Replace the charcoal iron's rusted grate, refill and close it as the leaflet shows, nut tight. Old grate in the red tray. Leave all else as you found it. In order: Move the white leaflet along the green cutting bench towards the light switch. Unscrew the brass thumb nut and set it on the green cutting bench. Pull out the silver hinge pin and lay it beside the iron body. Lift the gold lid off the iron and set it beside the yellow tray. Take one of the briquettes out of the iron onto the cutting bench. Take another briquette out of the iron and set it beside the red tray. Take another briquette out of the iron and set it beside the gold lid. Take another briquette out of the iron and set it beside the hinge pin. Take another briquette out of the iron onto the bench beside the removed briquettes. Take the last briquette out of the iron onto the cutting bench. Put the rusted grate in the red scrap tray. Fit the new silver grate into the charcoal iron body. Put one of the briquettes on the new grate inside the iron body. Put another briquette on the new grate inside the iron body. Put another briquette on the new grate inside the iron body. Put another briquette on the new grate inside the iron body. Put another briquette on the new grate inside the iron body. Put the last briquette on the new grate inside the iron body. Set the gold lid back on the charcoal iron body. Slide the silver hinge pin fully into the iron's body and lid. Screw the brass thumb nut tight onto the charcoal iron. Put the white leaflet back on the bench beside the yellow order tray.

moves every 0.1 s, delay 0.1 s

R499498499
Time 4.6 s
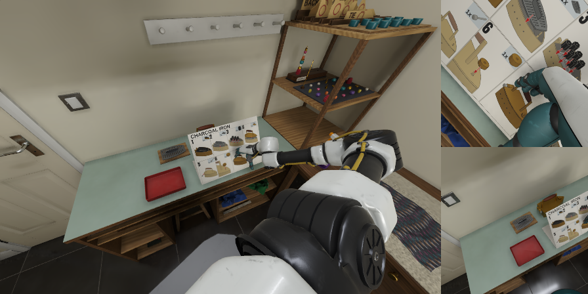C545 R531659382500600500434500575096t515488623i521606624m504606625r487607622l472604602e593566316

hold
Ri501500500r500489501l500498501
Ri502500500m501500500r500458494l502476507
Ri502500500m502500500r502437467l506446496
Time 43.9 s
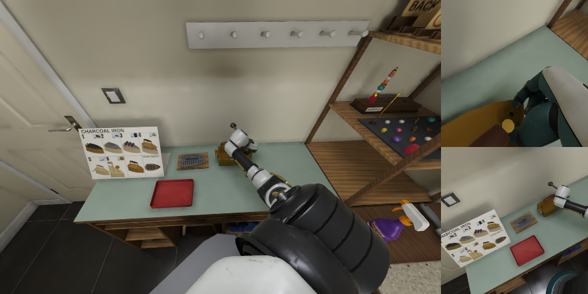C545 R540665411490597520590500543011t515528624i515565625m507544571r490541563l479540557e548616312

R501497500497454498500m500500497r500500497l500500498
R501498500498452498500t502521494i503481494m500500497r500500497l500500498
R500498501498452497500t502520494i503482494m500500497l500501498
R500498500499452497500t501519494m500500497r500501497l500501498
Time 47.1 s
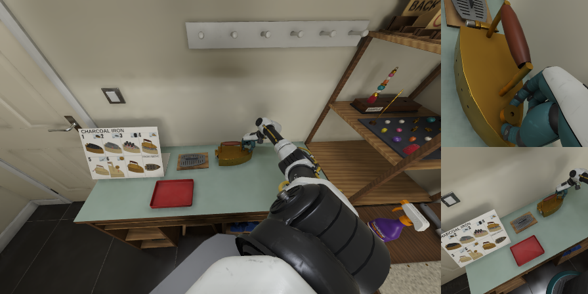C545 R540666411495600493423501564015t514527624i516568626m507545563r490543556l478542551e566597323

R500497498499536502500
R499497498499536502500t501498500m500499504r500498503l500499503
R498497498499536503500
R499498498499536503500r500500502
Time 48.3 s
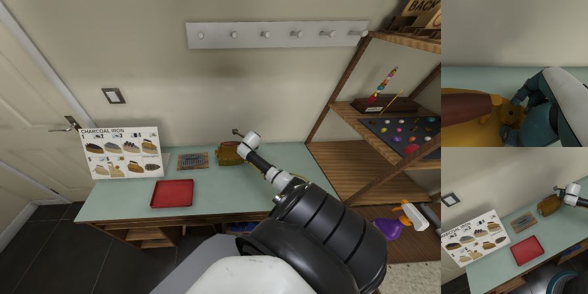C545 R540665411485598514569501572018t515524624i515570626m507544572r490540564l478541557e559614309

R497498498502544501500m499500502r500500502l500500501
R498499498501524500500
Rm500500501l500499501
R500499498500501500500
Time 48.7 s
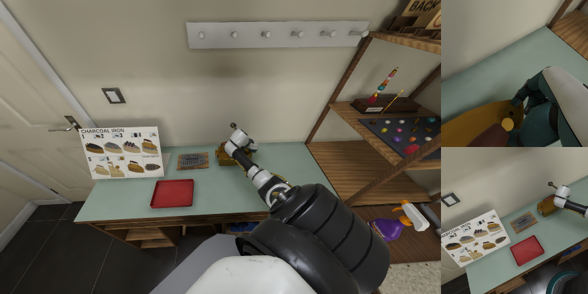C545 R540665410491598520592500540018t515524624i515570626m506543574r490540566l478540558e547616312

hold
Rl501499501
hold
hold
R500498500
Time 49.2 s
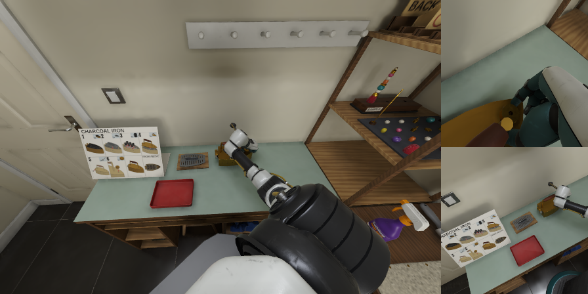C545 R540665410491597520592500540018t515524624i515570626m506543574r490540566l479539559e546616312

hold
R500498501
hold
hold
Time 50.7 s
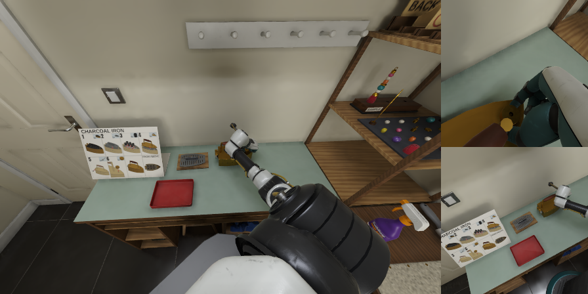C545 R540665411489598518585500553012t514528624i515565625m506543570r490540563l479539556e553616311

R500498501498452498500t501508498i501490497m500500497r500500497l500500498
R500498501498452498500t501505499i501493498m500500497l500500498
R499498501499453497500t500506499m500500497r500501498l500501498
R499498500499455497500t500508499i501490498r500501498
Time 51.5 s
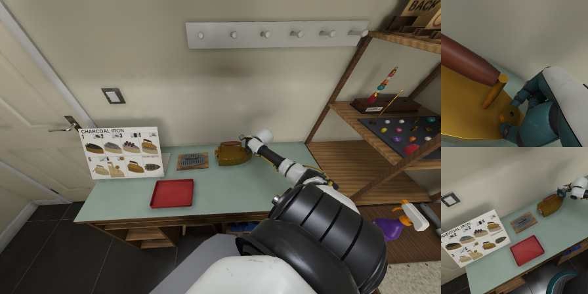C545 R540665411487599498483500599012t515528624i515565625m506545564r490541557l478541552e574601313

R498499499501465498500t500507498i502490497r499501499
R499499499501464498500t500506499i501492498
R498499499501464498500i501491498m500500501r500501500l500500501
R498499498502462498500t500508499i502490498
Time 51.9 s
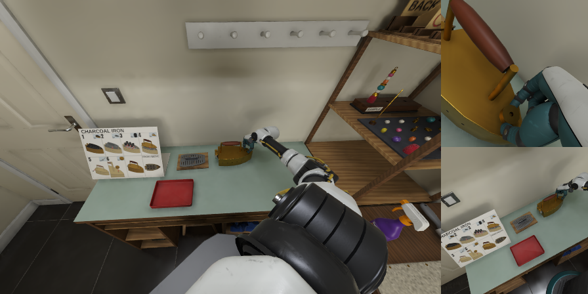C545 R540665412492599494442500581013t515528624i515566625m506545563r490542556l478542551e570597320

R498498497502462498500l501500500
R498498497502472499500t499506499i501491498
hold
R499499497500496499500t500505498i501492498l500500501
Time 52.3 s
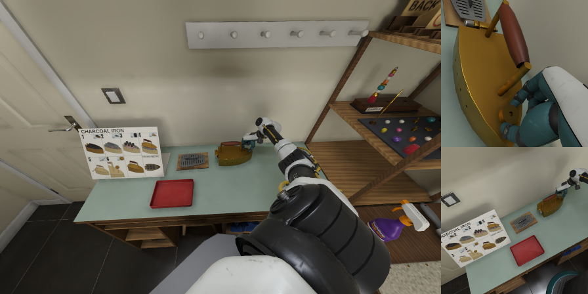C545 R540665411496600494414499551012t515528625i515565626m506544564r490543557l479542551e561595327

Rr500500501
Rt500507498i501492498m500500501l500499501
Rt501508498i502490497
R500498497500501500500t500506499i501493499m500501500
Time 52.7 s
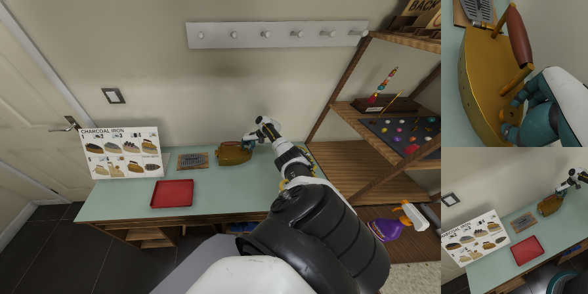C545 R540665411497600494413500549013t514527624i515565625m506544565r490543558l478541553e560595328

R500498497500502500500t500501500i500499500m500500499l500501500
R500498497500507500500t500498500i500502500
R501498498499520500500t500496500i500504500
R501498498498531501500
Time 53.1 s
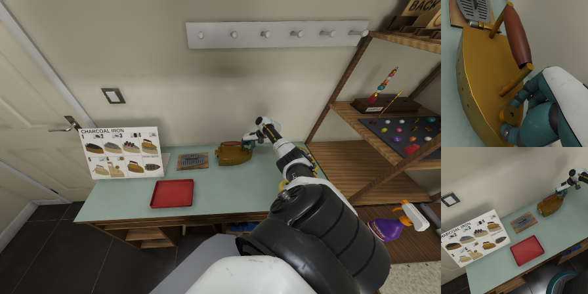C545 R540665411496600493419501558016t514525624i515568626m507544564r490543558l478542552e564596325

R501498498499537502500i500502500
R500497498499537502500t501500500i500502500m500499504r500500502l501499502
R499498498499536502500m500500506l500498503
R498497498499535503500t501500500m500500506r500497504l500500503
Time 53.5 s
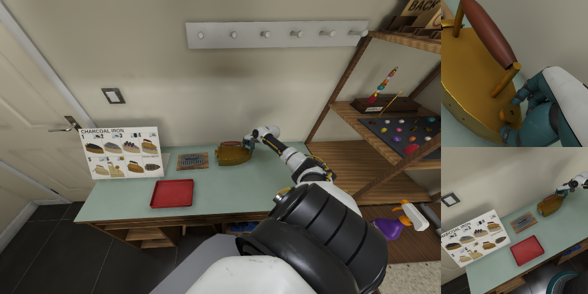C545 R540665411491599494454501589019t515524624i515571626m507544567r490543559l478541554e573599316

R499498498500535503500m500500503r500499503l500499504
R500498498500536502500m500500502r499500503l501498503
R500499498500539502500i500499499m500500502r500500503l501499503
R499498498500543503500m500500502r500500502
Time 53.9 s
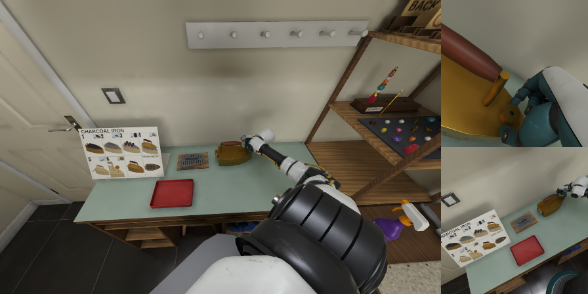C545 R540665411486599499499500600019t515524624i515571626m507544571r490541563l479539558e573604311

R499498498501547503500i500499500m500500502r500500502l500500501
R499498498502551503500m500500502r500499501
R499499498502554503500r500499501
R498499498503556503500m500500502
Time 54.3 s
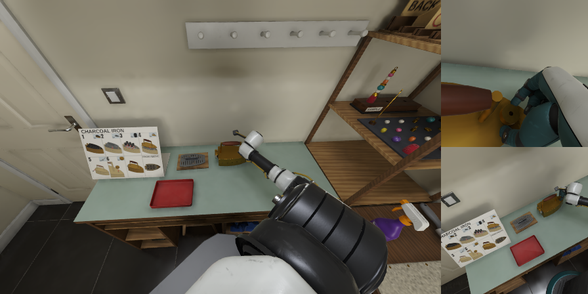C545 R540665411485598511560500580018t515524624i515570626m507543573r490540565l478539559e561613309

R498498498503554502500
R497498498502538501500
R498498498500519500500
hold
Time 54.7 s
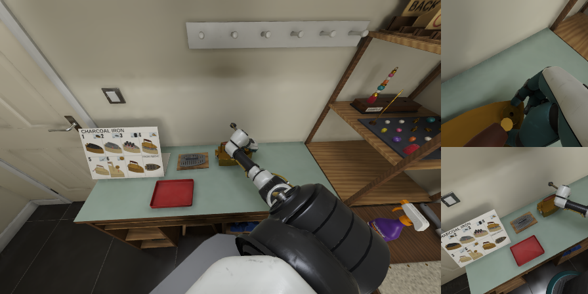C545 R540665411491597521592500540018t515524624i515570626m507543574r490540566l478539559e546616313

hold
hold
R500498499
Rt500503501i500494500
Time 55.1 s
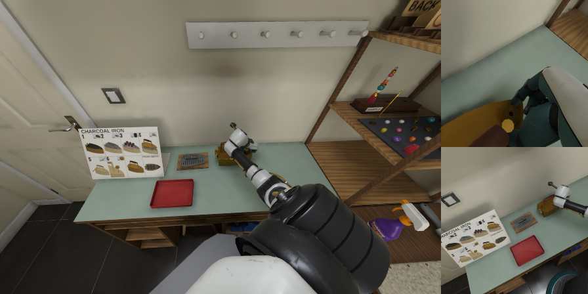C545 R540665411491598520592500540018t515524624i515570626m507543574r490540566l478539559e545616313

hold
Rt500504500i500495500
Rt500502499i500497499
R499498499500498500500t500506498i501492498m500500498r500500499l501500499
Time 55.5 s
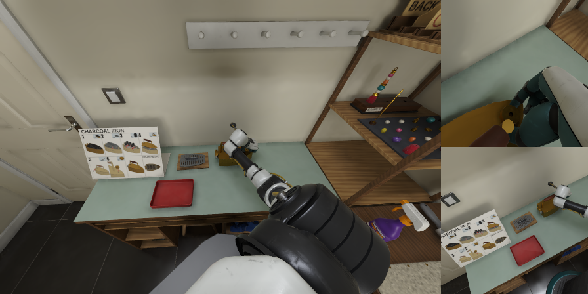C545 R540665411491598520592500540013t515527624i515566626m507543574r490540566l478539559e546616313

R500498500500484499500t501509498i502490497m500500497r500500497l501500497
R501498501499467499500t501512497i502486496m500500497
R501498501498455498500t501515496i502484495m500500497r500500497l501500497
R501497501498452498500i502484495m500500497r500500497l501500498
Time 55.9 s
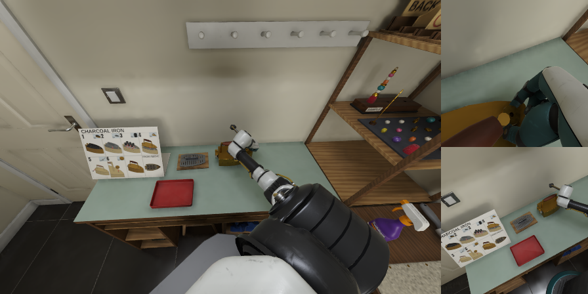C545 R540665411487598515573500568011t515528624i515564625m507544571r490540562l479539556e556615310

R500498501498451498500t501517495i503483495m500500497l500500498
R499498501499452497500i503484495m500500497r500500497l500500498
R499498501500454497500t501515496m500500497l500500498
R499498500500456497500t501514496i502486495m500500497r500501497l500501498
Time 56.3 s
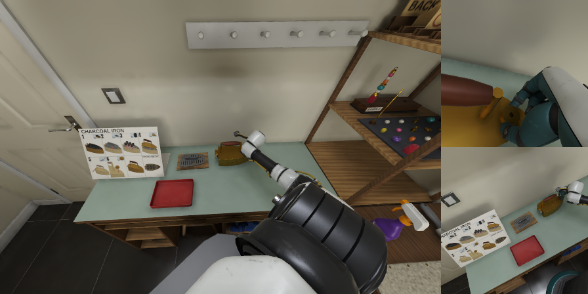C545 R540665411485599503519500598011t515528624i516564625m507544567r490540559l479539554e570607309

R499498500500459497500t501513497i502486496m500500497l500501498
R498498500500463497500i501487496m500500497
R499498500501465498500t500512497i502487496m500501498r499501499l500501499
R499498500501465498500
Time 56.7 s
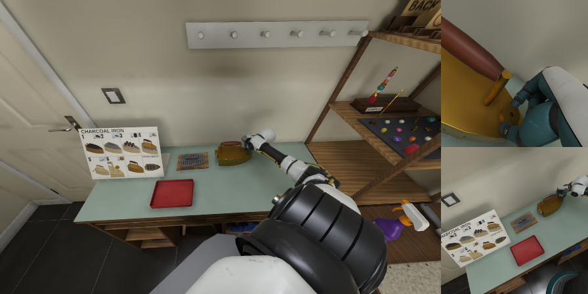C545 R540665411489599496469500595011t516528624i515564625m507544564r490541557l479540552e574600314

R499499499501464498500t500511497i502488497m500501499r500501499l500501499
R498499499501463497500t499511497i502489497r500502499
R498499499502463498500
R498499499502462498500t498510498
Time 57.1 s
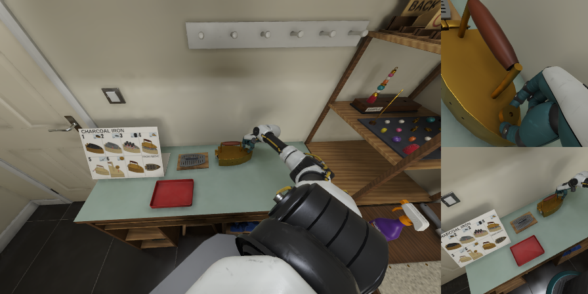C545 R540665412494600494430500571012t517528624i516564625m507545563r490543556l478541551e569597322

R498498498502469499500i501489497
hold
R499499497500494499500
Rt497510497i501491497
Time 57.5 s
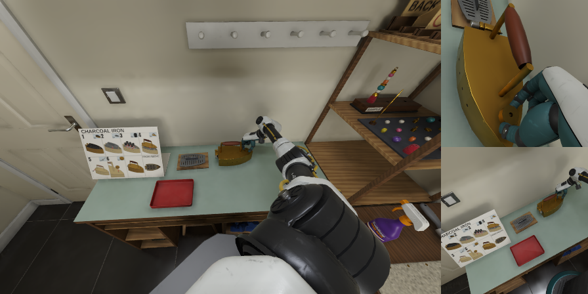C545 R540665412496600495413499549012t517528625i515564625m507545563r490543556l478541551e561595328

Rt497509498i501492498
Rt498506499i501494499
R499499498500501500500t500501500i500498500
R499499499499505500500t501498500i500501500
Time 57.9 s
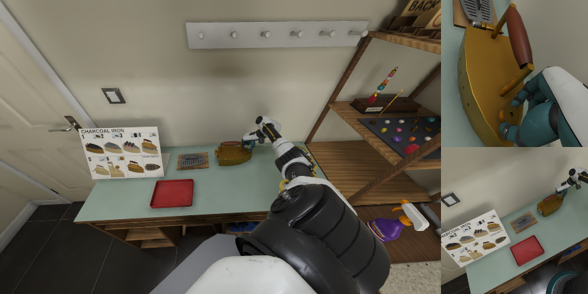C545 R540665412496600495413500549013t516527625i515565626m507545563r490543556l478541551e560595328

R500499499499517500500t501496500i500503500
R501499498498529501500t500496500i500504500
R501498496498536502500t500497500
R500497497499536503500t499499500i500503500m500499504r500498504l500500502
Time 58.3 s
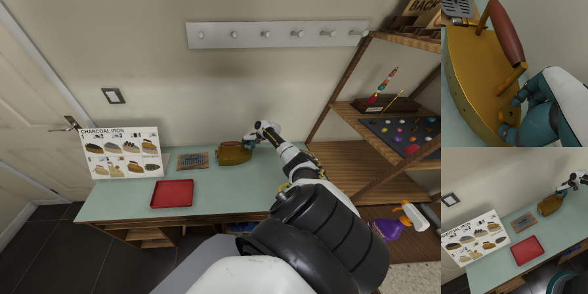C545 R540665411494600493432501574019t517523625i515568626m507545563r490543556l478541551e569597320

R499497497499536503500m499499506r500499503l500499503
R498498498499535503500t499500500m499500506r500498507l501498506
R498498498499536503500m500500506
R499498499500537503500m500500502r500500504l500500503
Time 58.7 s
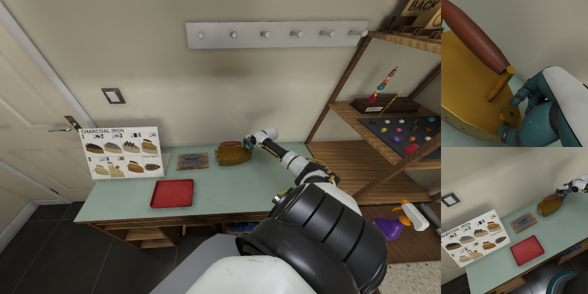C545 R540665411488599497472500596020t516523625i515571626m506544570r490541563l479539556e574600313

R500498498500538502500m500500502r500500502l500500502
R500499498500541503500t499501500m500500502r500500502l500500502
R500499498500546503500
R499498498501550503500m500500502
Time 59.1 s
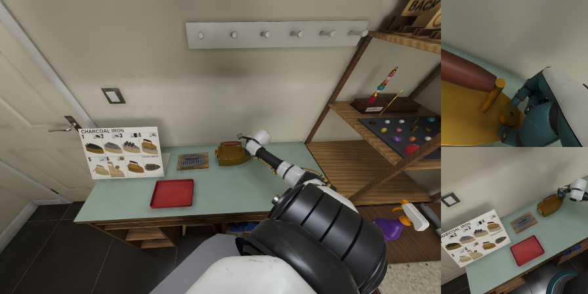C545 R540665411484599504525500597019t515523625i515571626m507544572r490541565l478539559e570608309

R499498498502554503500m500500502r500500501
R498498498503556503500
R498499497503556502500
R497498497502542501500
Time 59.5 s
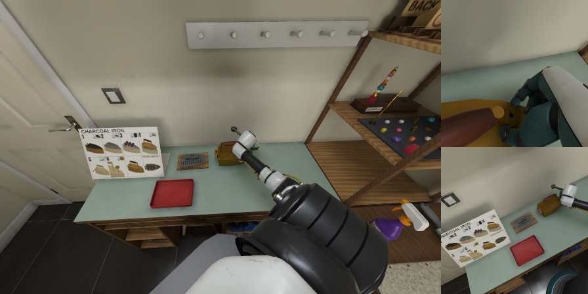C545 R540665411487598518582500558019t515524625i515571626m507544574r490541566l478540559e552616311

R498498498501523500500
hold
hold
hold
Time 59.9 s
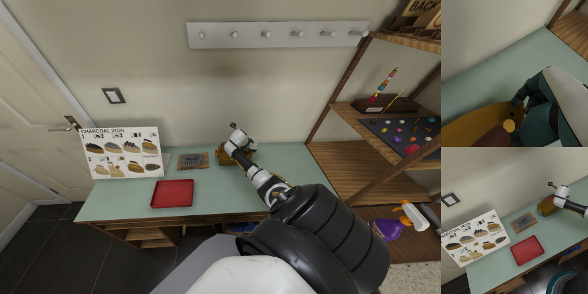C545 R540665411491597521592500540019t515524625i515571626m507544574r490541566l478540559e546616313

hold
Rt500503500i500497500
Rt500506500i500494500
Ri500494500
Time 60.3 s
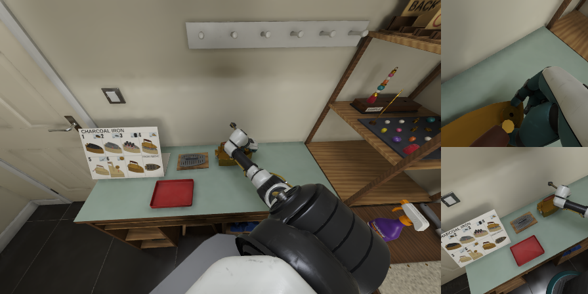C545 R540665411491597521592500540015t515526625i515568626m507544574r490541566l478540559e546616313

Rt500506499i500493499
R500499499500499500500t501512497i502488497m500500497r500500497l501500498
R500499499499487500500t501512496i502488496
R501499500498470499500t501509497i502491497m500500497r500500497l501500497
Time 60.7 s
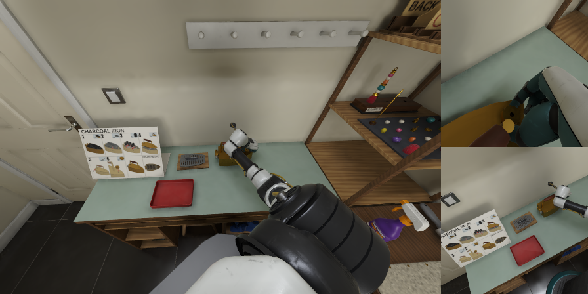C545 R540665411490597520590500544011t515529624i515565626m507544572r490541564l479540557e547616312

R501498500497457499500t500508498m500500497r500500497
R501498500497452498500t500510497i501490497m500500497r500500497l500500498
R500498501498452498500t501516495i502485495m500500497r500500497l500500498
R500498501499452497500t501517495i502484495m500500497r500500497l500501498
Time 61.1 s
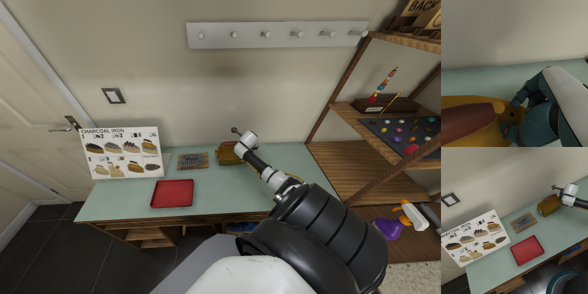C545 R540665411484598508550501586011t516529624i515565625m507544568r490540561l479540555e564612309

R499498501500453497500t501518495i503483495m500500497l500501498
R499498500500455497500m500500497r500501497l500501498
R499498500500458498500m500500497l500501498
R499498500500462498500
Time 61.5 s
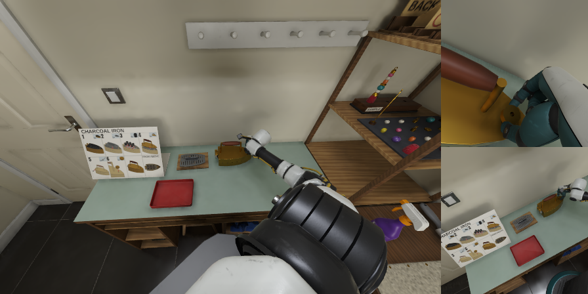C545 R539665411486599499494500600010t515530624i516565625m507544564r490541557l478541552e573603311

R499499501501464498500t501515496i501484495m500501498r499501499l500501499
R499499500501465498500t501514496i501485495
R499499500501465498500t501514496i501487496r500501499
R499499499501464498500t500513497i502488497r500501499
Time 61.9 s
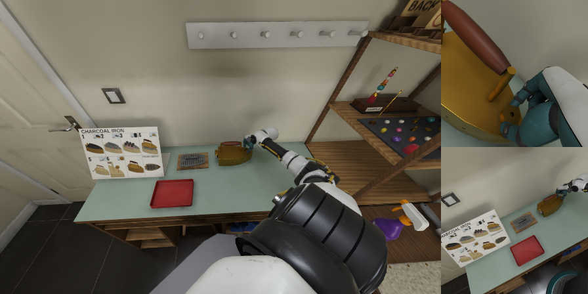C545 R540665412490599494450500587011t516529624i515565625m507545563r490542556l478542551e573598317

R499499499502463498500t499512497
R499499499502462498500i502489497
R498499499502467498500t498511497i501489497
R497499498501480499500t498510497i501490497
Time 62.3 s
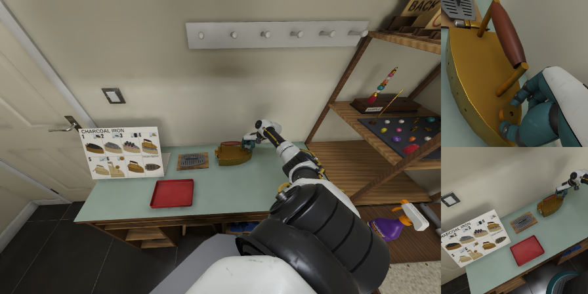C545 R540665412495600494416500555011t517529624i516565625m507545563r490543556l478542551e562596327

hold
hold
Rt498514496i501489497
Rt499512497i501490497
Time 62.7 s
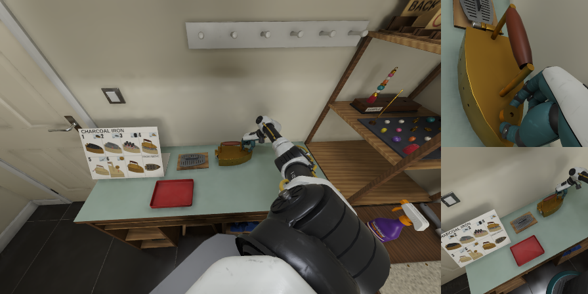C545 R539665412496600494413499549012t516528624i515564625m507545563r490543556l478542551e560595328

Rt500504499i501496499
R499499499500503500500t500499500i500501500
R500499499499514500500t500497500i500503500
R501499499498527500500t500497500i500504500
R501499497498536501500t500498500
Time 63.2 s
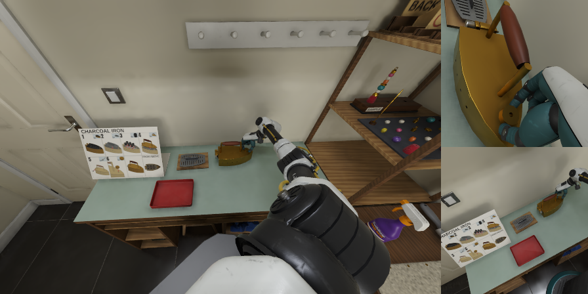C545 R540665412495600493422500562016t517525624i515567625m507545563r490543556l478542551e565596324

R500498497498537502500t499498500m500499503r500499502l500499501
R499497497499536503500i500501500m500499507r500497503l501498505
R499497498499536503500i500501500m500498507r500498506l500499503
R499498497499536503500t499500500m499500506r500499504l501499505
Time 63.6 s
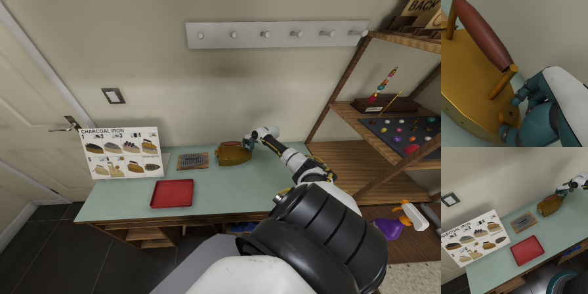C545 R540665411489599495459500591018t516523624i516569625m507543569r490540559l478540554e574599315

R499499498499537503500t499500500m499500505l501499504
R499499498500537502500m500500502r500500502
R499499498500540502500m500500502r500500502l500500502
R500498498500545503500m500500502r500500502l500500502
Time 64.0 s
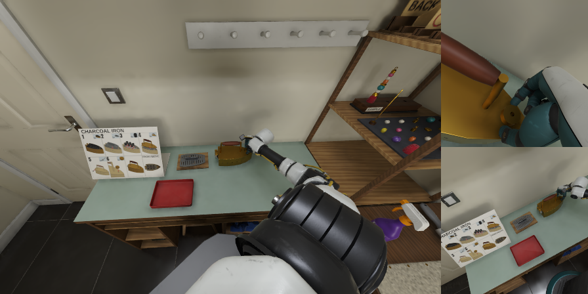C545 R540665411485599501507500600018t515523624i516570625m506543573r490540563l479539558e572605310

R499497498501549503500r500500502
R499498498502553503500r500500502
R498498498502556503500r500500502
R498499498503557502500
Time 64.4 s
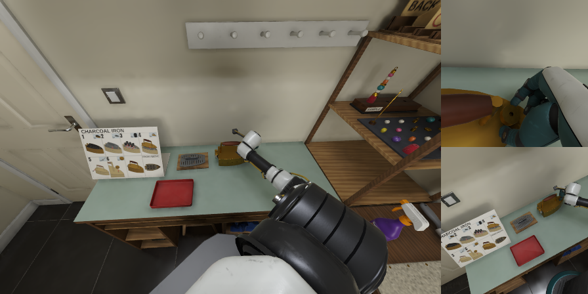C545 R540665411485598513567501574018t515523624i516570625m506543574r490540565l479539560e559614310

R498498498502546501500
R498499498501526500500
hold
hold
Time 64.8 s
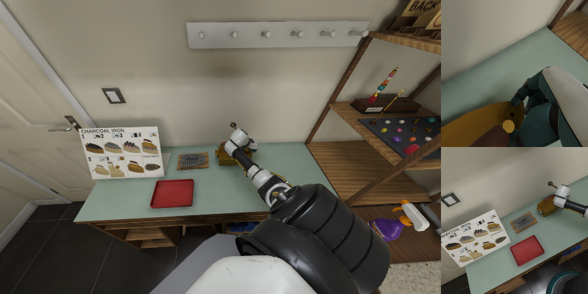C545 R540665411491597520592500540018t515523624i516570625m506543574r490540566l479539560e546616313

hold
hold
hold
Rt500505500i500496500
hold
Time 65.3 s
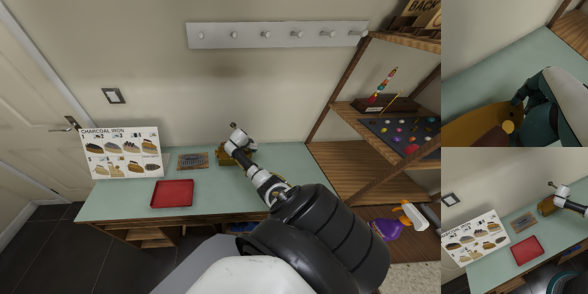C545 R540665411491597520592500540018t515523624i516570625m506543574r490540566l479539560e546616313

Rt500505500
Rt499500500i499500500
Rt501512497i501488497m500501498r500500499l500500499
Rt502522493i503478493m500500497r500500497l501500497
R500498499500491500500t501517495i502484495m500500497
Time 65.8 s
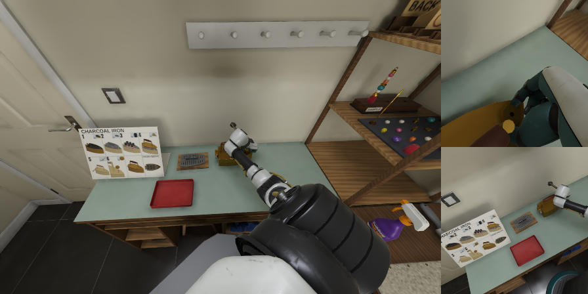C545 R540665411491597520592500540012t515528624i515566625m506543573r490540566l479539559e546616313

R500497500499474499500m500500497r500500497l501500497
R501497500498459498500t501517495i502484495m500500497r500500497l500500497
R501497500498453498500t502516496i503485496m500500497r500500497
R501497500498452498500t502516495m500500497r500500497l500500498
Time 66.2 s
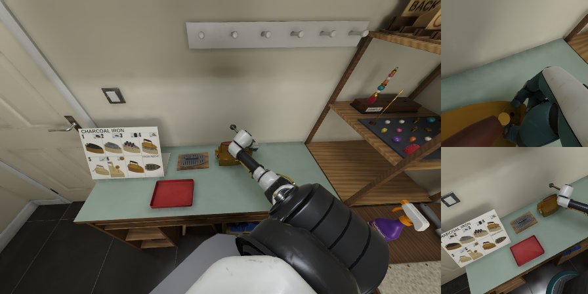C545 R540665411486598514572500570011t515529624i515565625m506543569r490540561l479539555e559614309

R500498501499452497500t502518495i503484495m500500497r500501497l500501498
R499498501499453497500t502518494i502482494m500500497l500501498
R499498501500455497500t502519494i502481494m500500497r500501498l500501498
R499498501500457498500i502482494l500501498
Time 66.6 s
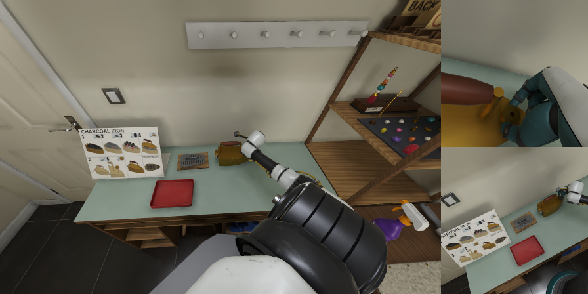C545 R539665411485599502518500598011t515529624i516566625m506543565r490541558l479540553e572606310

R499498500501461498500t502518494m500501498r500501498
R499498500501464497500i502483495l500501499
R499498500501465497500
R499498500501465497500t502517495r499502499
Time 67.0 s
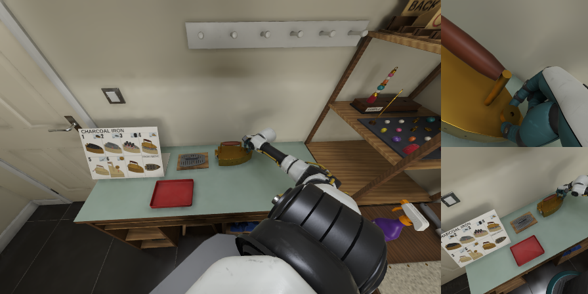C545 R539665411489599496468500595011t515529624i517565625m506544563r490541556l478542551e574599315

R499498500501464498500
R498498500501463498500i501484495m500501500
R498498499502462498500t501516495
R497498499502465498500t500516495i501485495
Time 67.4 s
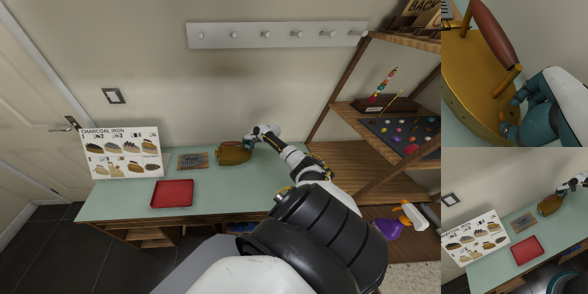C545 R540665412494600494428500570012t517529624i516565625m506545563r490543556l478542551e567597323

R498498498501478499500
R498498498t498516496i502486496
R499498498500498500500
Rt498517495i502486496
